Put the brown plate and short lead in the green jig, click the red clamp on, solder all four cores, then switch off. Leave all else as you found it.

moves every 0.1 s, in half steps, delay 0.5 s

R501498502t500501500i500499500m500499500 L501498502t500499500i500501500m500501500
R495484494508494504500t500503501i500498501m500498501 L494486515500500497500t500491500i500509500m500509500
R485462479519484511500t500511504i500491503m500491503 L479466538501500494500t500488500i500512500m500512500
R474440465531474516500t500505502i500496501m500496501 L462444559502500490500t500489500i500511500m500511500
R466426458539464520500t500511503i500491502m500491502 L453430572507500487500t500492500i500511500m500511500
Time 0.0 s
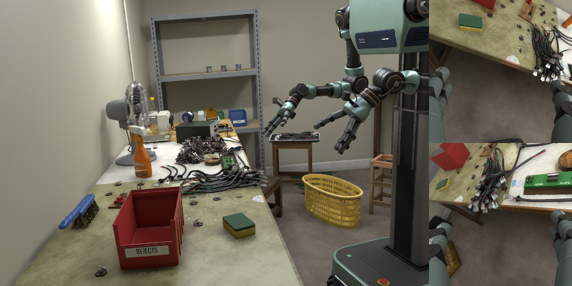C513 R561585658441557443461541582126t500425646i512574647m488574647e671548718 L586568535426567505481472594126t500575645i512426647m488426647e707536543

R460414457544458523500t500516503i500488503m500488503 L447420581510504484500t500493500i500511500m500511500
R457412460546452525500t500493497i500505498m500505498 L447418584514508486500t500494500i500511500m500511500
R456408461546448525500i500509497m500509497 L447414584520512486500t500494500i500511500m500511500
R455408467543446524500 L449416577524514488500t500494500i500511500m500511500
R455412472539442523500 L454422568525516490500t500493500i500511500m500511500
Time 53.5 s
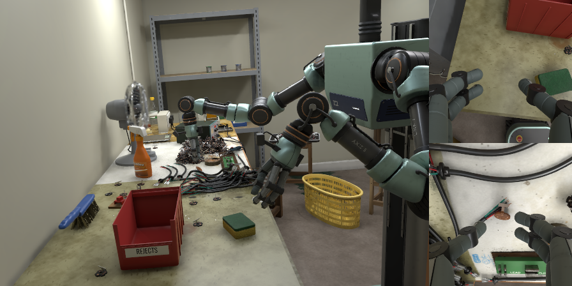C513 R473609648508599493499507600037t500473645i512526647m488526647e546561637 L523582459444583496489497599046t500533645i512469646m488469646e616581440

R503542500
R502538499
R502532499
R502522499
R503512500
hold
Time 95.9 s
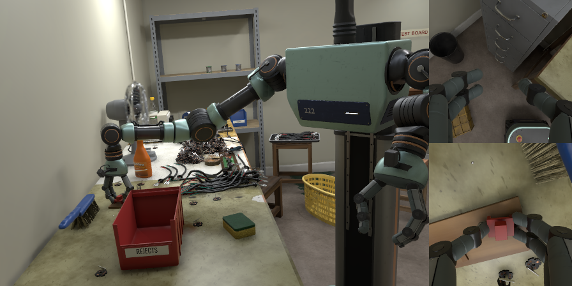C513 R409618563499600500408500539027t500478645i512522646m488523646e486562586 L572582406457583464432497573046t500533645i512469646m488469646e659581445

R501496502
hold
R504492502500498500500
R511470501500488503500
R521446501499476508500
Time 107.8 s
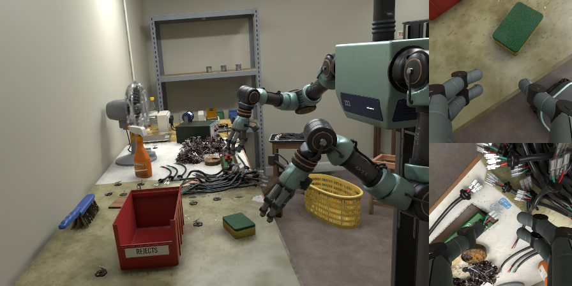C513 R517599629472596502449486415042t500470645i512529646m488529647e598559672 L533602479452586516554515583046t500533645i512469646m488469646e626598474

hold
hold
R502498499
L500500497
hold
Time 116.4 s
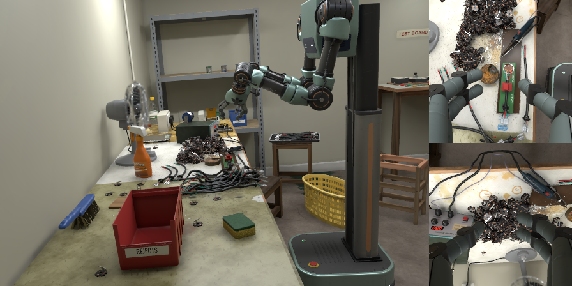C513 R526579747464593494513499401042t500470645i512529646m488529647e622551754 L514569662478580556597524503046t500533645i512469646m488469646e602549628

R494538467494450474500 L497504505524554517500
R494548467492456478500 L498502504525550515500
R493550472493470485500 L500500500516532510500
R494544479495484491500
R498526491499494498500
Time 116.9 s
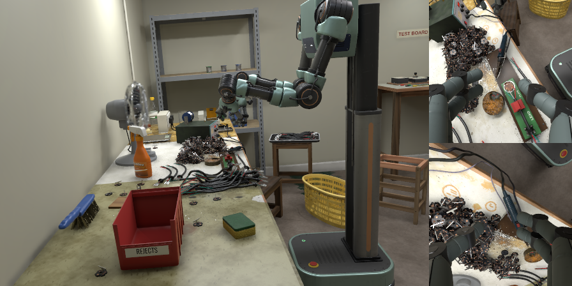C513 R525591734489598485562496422042t500470645i512529646m488529647e609551741 L513573668504569572582539458046t500533645i512469646m488469646e589546623

hold
hold
R502498499500500500500
hold
hold
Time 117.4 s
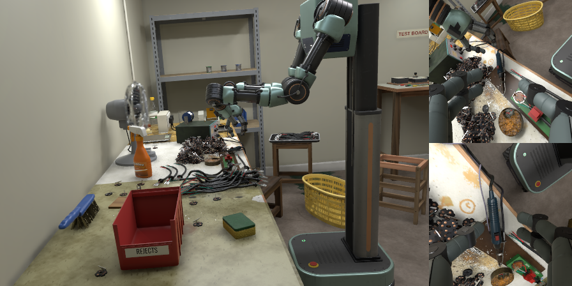C513 R523603727512597480582479446042t500470645i512529646m488529647e596547737 L513573669524559577560554441046t500533645i512469646m488469646e579541622

R501498502 L503498500
hold
L504498502
R501498502 L505498503
L504498502
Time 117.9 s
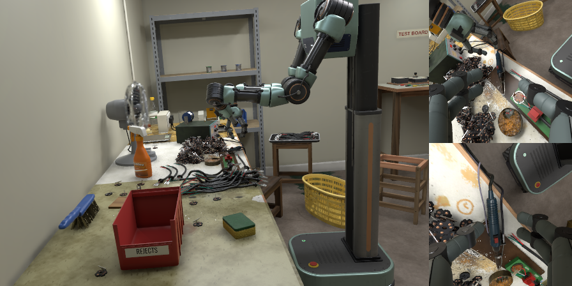C513 R523605726512597480582479447042t500470645i512529646m488529647e596547737 L513573669523559577560554441046t500533645i512469646m488469646e579541622

R501498502
hold
hold
R499520496
R495544494
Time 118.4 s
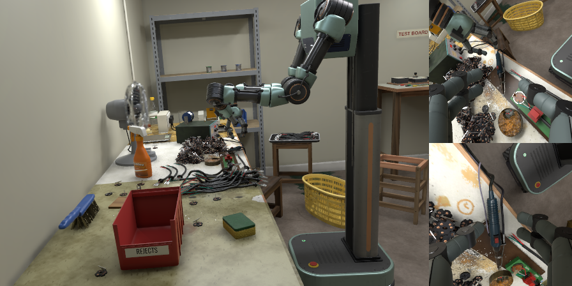C513 R523605726512597480582479447042t500470645i512529646m488529647e596547737 L513573669523559577560554441046t500533645i512469646m488469646e579541622

R495558494
R496554495
R499544496
R499532498
R500516500
hold
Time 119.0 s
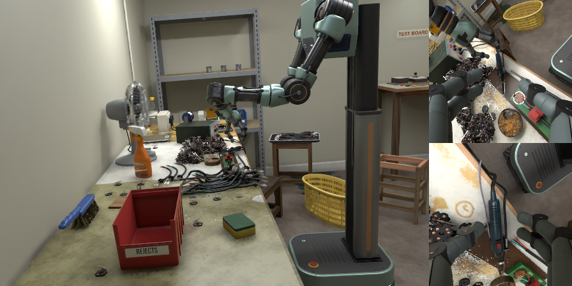C513 R522611726512597480582479447042t500470645i512529646m488529647e595547737 L513573669523559577560554441046t500533645i512469646m488469646e579541622

Rt500498501
Rt500502501i500496500m500496500
Rt500503501i500495500m500495500
Rt500504501m500495500
R507502499499498498500t500504500i500495500m500495500
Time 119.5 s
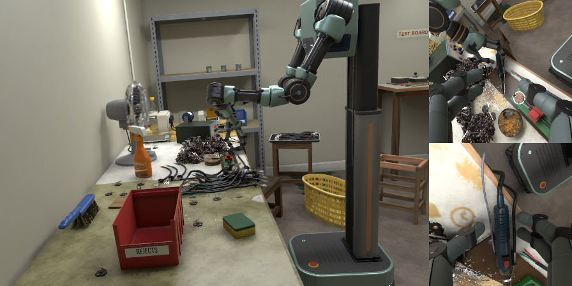C513 R521619725512597480582480447041t500471645i512529646m488529647e592546737 L513573669523559577560554441046t500533645i512469646m488469646e579541622

Rt500505500i500495500m500495500
Rt500505500i500495500m500495500
Rt500505500i500495500m500495500
Rt500504500i500495500m500495500
Rt500504500i500495500m500495500
Rt500504500i500495500m500495500
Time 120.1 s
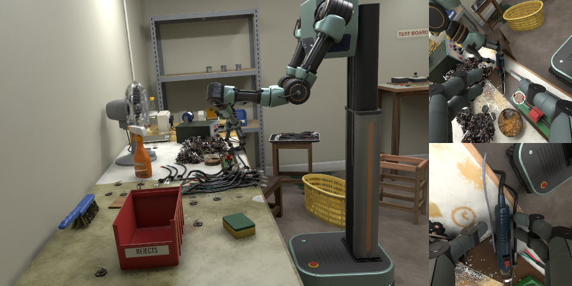C513 R521619725511597480583480447032t500475645i512524646m488524647e593546737 L513573669523559577560554441046t500533645i512469646m488469646e579541622

Rt500499500i500495500m500500499
Rt500507498i500494498m500494498
Rt500521490i500484493m500483493
Rt500533482i500475488m500474488
R500498500t500534479i500473486m500473486
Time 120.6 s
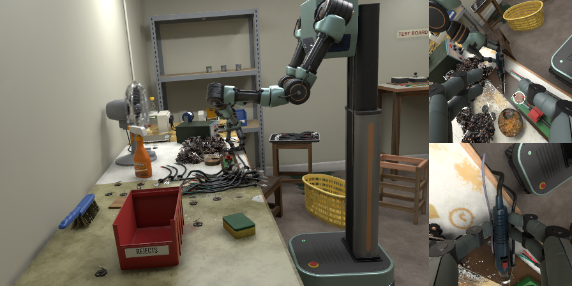C513 R522620725512597480583479448018t500482645i512517647m488517647e593546737 L513573669523559577560554441046t500533645i512469646m488469646e579541622

R500494500t500533480
R500490500
R502482499
R503476500
R503466500
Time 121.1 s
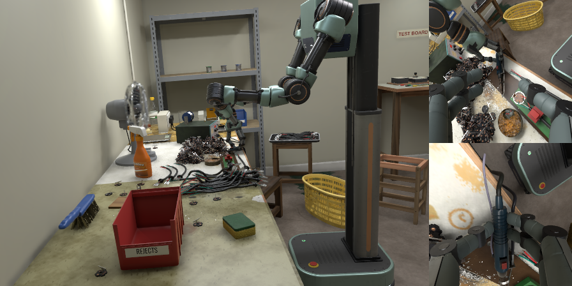C513 R522620725512597480583479448013t500484645i512514646m488515646e593546737 L513573669523559577560554441046t500533645i512469646m488469646e579541622

R503460500
R502454499
R502454499
R502470499
R503486500
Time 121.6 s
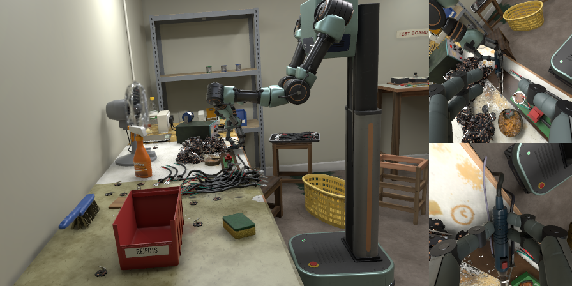C513 R521616725512597480583479448013t500485644i512514646m488515646e593546737 L513573669523559577560554441046t500533645i512469646m488469646e579541622

hold
hold
hold
hold
R502498499
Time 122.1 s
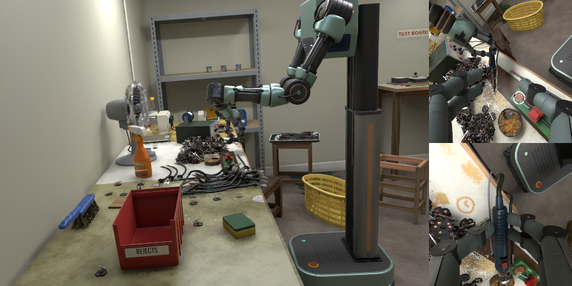C513 R522607725512597480583479448013t500485644i512514646m488515646e594546736 L513573669523559577560554441046t500533645i512469646m488469646e579541622

hold
hold
R502498499
hold
hold
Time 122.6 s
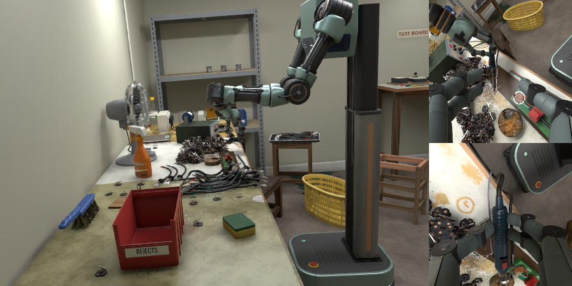C513 R522607725512597480583479448013t500485644i512514646m488515646e594546736 L513573669523559577560554441046t500533645i512469646m488469646e579541622

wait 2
R502474493492518493500 L505512509493504495500t500499500
R503452485483534485500 L507526515487508490500t500496500i500503500m500503500
R504448479476546476500 L506530521482510487500t500497500
R504462476473550470500 L504524517482508487500i500502500m500502500
R504470473474552467500 L503512510488506492500t500494499i500505499m500505499
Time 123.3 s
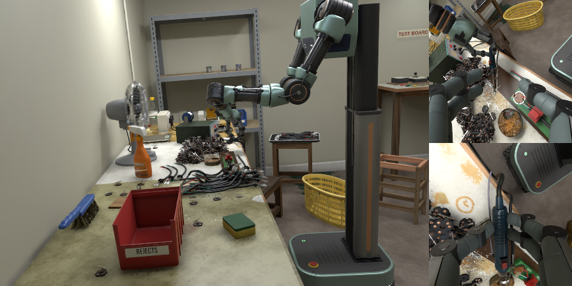C513 R522607725512597480583479448013t500485644i512514646m488515646e594546736 L513573669523559577560554441046t500533645i512469646m488469646e579541622

R506472472474550465500 Lt500498500i500501500m500501500
R506472467476548460500 Lt500494499i500504499m500504499
R507470461476546458500 Lt500501501i500499501m500499501
R505462449476544455500
R503456441478542454500 Li500499501m500499501
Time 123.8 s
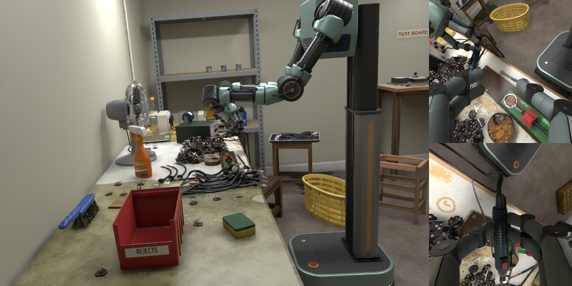C513 R522598720519589459556456430013t500485644i512514646m488515646e592546741 L514580673534565568561540431041t500530645i512472646m488472646e575538627

R506448434478540451500
R510444433479538448500 Lt500501500
R511444440479534445500
R511448447479532442500
R514450453479528440500
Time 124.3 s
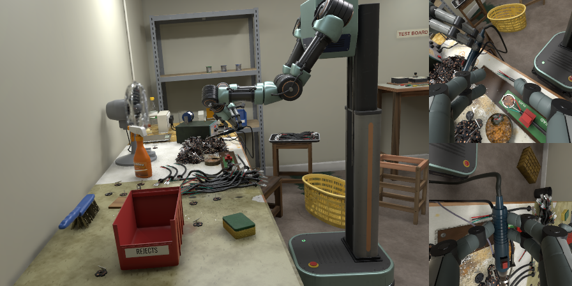C513 R523590709526570433504430429013t500485644i512514646m488515646e588544745 L514580673534566567560539431037t500527646i512473647m488473647e574538628

R516454456482524440500
R514468457481520438500
R513488459483518441500
R510512471488512456500
R507526484494506477500
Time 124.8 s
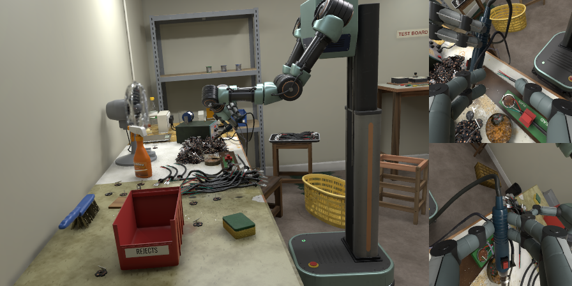C513 R525576693529542414449431449013t500485644i512515646m488515646e588544742 L514580672534566567560539431038t500528646i512473647m488473647e574538628

R503520495497502493500
hold
hold
hold
hold
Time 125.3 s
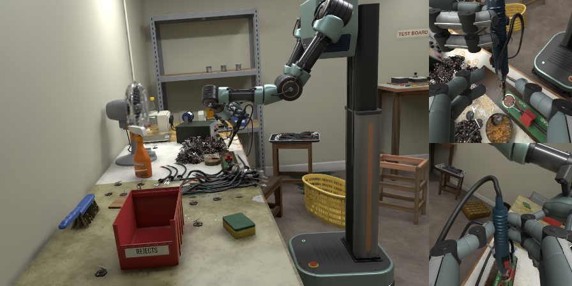C513 R528572684529516406416457467013t500485644i512515646m488515646e589544739 L514580672534566567560539431038t500528646i512473647m488473647e574538628

R503498497t500531482m500471485
L502500499
hold
L502498499
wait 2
R503502500 L507512505493498495500
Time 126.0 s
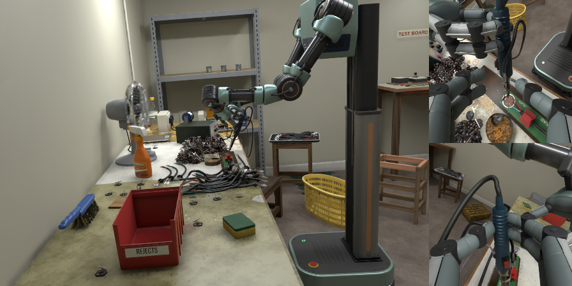C513 R528574684529515405415458467013t500485644i512515646m488515646e587544739 L514580673534566567560539431038t500528646i512473647m488473647e574538628

R503508500 L512524511487498490500
R503512500 L515530516487498487500
R503512500 L517530517490498490500
R503510500 L518530519492498493500
R502510499 L518528519493498495500
L517524517495498497500
L514520517
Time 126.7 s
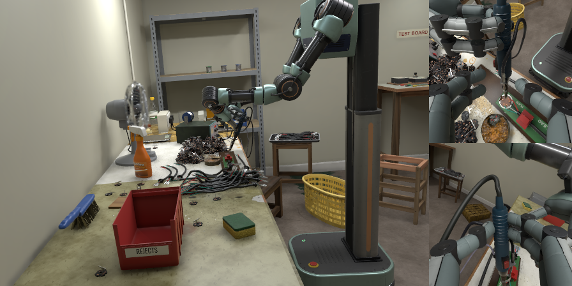C513 R528575684529515405415458467013t500485644i512515646m488515646e587544739 L515583673536567565562534430038t500528646i512473647m488473647e573537630

L509512511
hold
hold
Lt500495500i500505500m500505500
hold
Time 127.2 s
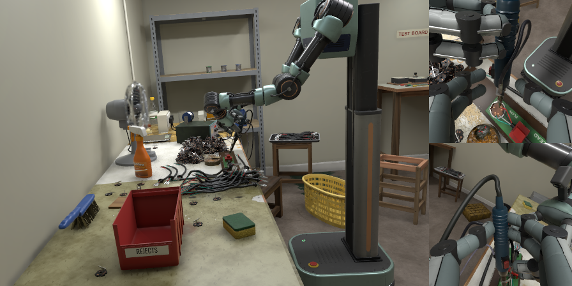C513 R528578684529514405415458467013t500485644i512515646m488515646e586543739 L519590678540569561565525429038t500528646i512473647m488473647e574537634

R504498499 Lt500494500i500506500m500506500
Lt500494500i500506500m500506500
Lt500498499i500502499m500501499
Lt500495498i500504498m500503499
Lt500491496i500507497m500505498
Lt500490496i500509497m500506498
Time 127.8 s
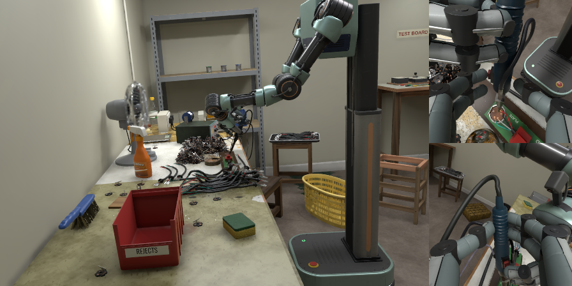C513 R528578684529515405415458467013t500485644i512515646m488515646e586543739 L520592680540569560565525429031t500525646i512476647m488476647e575537635

Lt500490497i500509497m500506498
Li500510498
Lm500504499
hold
Li500510497m500504499
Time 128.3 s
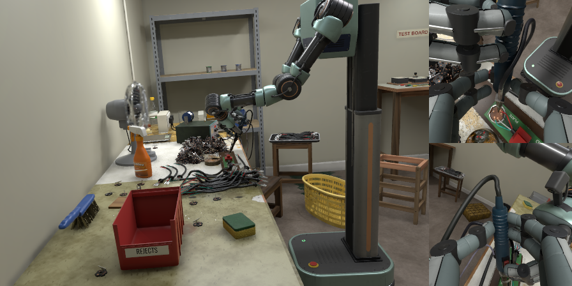C513 R528578684529515405415458467013t500485644i512515646m488515646e586543739 L520592679540569560566525429023t500521645i512478646m488482646e575537635

hold
hold
hold
hold
hold
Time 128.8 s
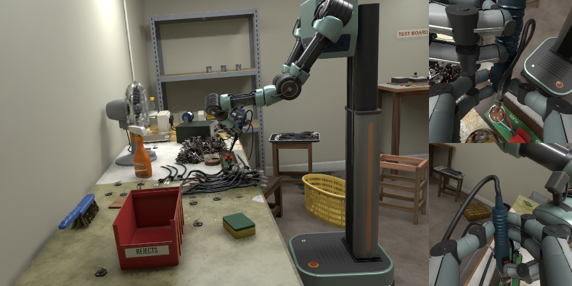C513 R528578684529515405415458467013t500485644i512515646m488515646e586543739 L520592680540569560566525429021t500519645i512479647m488484645e575537635

hold
hold
hold
Rt500530483m500470484
hold
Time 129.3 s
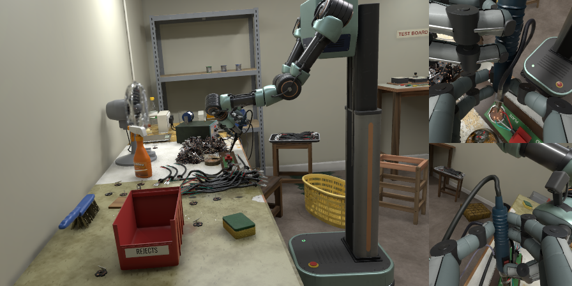C513 R528578684529515405415458467013t500485644i512515646m488515646e586543739 L520592680540569560566525429020t500519645i512479647m488484645e575537635

hold
Lt500493498i500508498m500503499
Lt500498499i500503499m500501499
Lt500501500i500499500m500499500
Lt500502500i500498500m500498500
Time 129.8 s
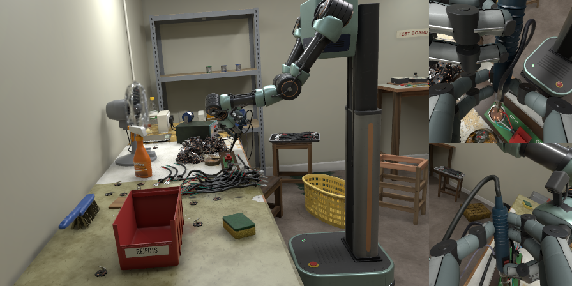C513 R528578684529515405415458467013t500485644i512515646m488515646e586543739 L520592680540569560566525429020t500519645i512479647m488484645e575537635

Lt500503500i500497500m500496501
Lt500503500i500496500m500495501
Lt500506500i500496500m500492501
Lt500504500m500493501
hold
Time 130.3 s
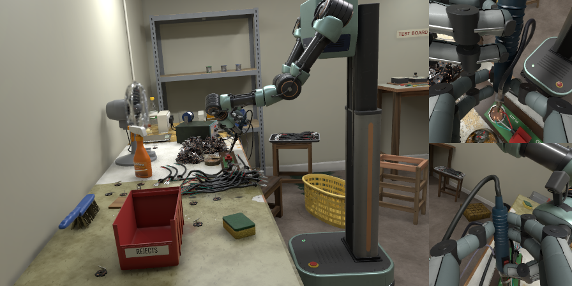C513 R528578684529515405415458467013t500485644i512515646m488515646e586543739 L520592680540569560566525429023t500521645i512478647m488484645e575537635

Lt500501500m500497500
Lm500498500
hold
hold
hold
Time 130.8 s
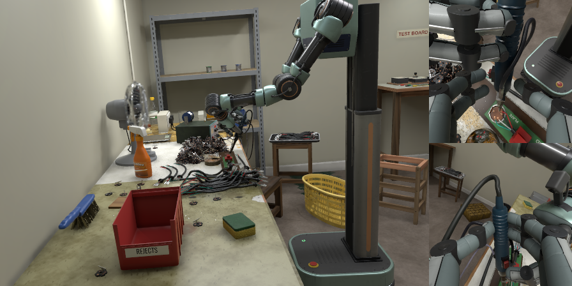C513 R528578684529515405415458467013t500485644i512515646m488515646e586543739 L520592679539569560565525429035t500527645i512473647m488476646e575537635

hold
hold
R503496497
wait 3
R503500497 L503500497
R502502496 L503504497501500502500
R502504496 L503506497
R503504497 L503506497
R504504499 L502504499
R503504500 L502504499
hold
